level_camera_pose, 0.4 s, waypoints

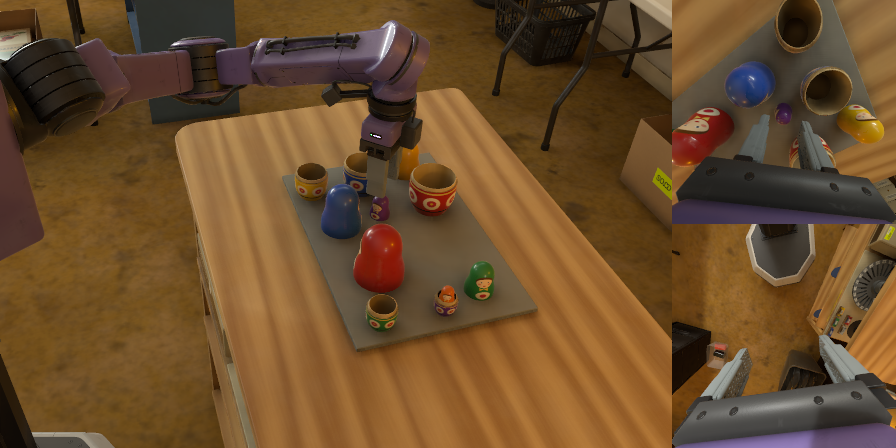R -328 514 403, 0 100 0, 69 0 72, 94. L 99 690 910, 0 100 0, 44 0 90, 41. Base. Camera 768, 3 65 76, 100 -4 0
R418628351500600500569500572094 L525672478500600500544500590041 B500500500

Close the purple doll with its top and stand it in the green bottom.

L525682477500600500544501590041
